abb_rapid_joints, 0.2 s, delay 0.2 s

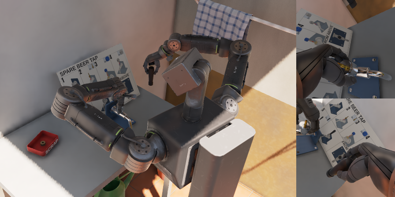R joints -49 121 55 104 108 -49 1, 534 -236 221, 0 0 -100, 79 61 0, 20, tips 13 22 104, 21 56 105, 4 55 105, -9 36 47, -19 35 43. L joints 108 24 -113 107 72 -45 53, 501 -27 117, -1 2 -100, -75 66 2, 42, tips 13 -11 105, 20 -66 105, 5 -65 105, -8 -33 50, -18 -33 45. Torso joints 695. Base. Camera -521 727 1130, 59 -54 -60, -63 -77 6
T_ROB_R: MoveAbsJ [-49.3,120.7,54.7,104.4,108.4,-49.2,1.0], vmax, fine, tool0;
T_ROB_R: g_MoveTo 20.3;
T_ROB_R: Set_thumb [13.4,22.5,104.1];
T_ROB_R: Set_index [20.7,55.8,105.5];
T_ROB_R: Set_middle [4.1,54.8,105.1];
T_ROB_R: Set_ring [-8.7,36.0,47.0];
T_ROB_R: Set_little [-18.5,35.4,43.1];
T_ROB_L: MoveAbsJ [108.0,23.9,-112.6,107.3,71.6,-45.2,53.0], vmax, fine, tool0;
T_ROB_L: g_MoveTo 41.6;
T_ROB_L: Set_thumb [13.4,-11.5,104.7];
T_ROB_L: Set_index [19.9,-66.1,105.4];
T_ROB_L: Set_middle [4.8,-65.3,105.4];
T_ROB_L: Set_ring [-7.9,-33.1,49.9];
T_ROB_L: Set_little [-18.5,-33.3,44.5];
Set_torso [695.0];
Set_base [0.0,0.0,0.0];

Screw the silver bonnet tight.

T_ROB_R: MoveAbsJ [-49.2,120.6,54.7,104.4,108.4,-49.2,1.0], vmax, fine, tool0;
T_ROB_R: g_MoveTo 5.3;
T_ROB_R: Set_thumb [13.8,34.5,101.0];
T_ROB_R: Set_index [19.4,49.2,103.7];
T_ROB_R: Set_middle [4.6,50.0,103.6];
T_ROB_R: Set_ring [-9.1,36.4,47.3];
T_ROB_R: Set_little [-18.2,35.4,43.1];
T_ROB_L: MoveAbsJ [112.7,7.1,-115.3,102.8,72.0,-77.5,115.4], vmax, fine, tool0;
T_ROB_L: g_MoveTo 40.8;
T_ROB_L: Set_thumb [12.4,-12.5,104.7];
T_ROB_L: Set_index [20.0,-66.3,105.4];
T_ROB_L: Set_middle [4.8,-64.7,105.1];
T_ROB_L: Set_ring [-7.9,-33.6,53.9];
T_ROB_L: Set_little [-17.8,-32.9,49.3];
Set_base [0.0,0.1,0.0];
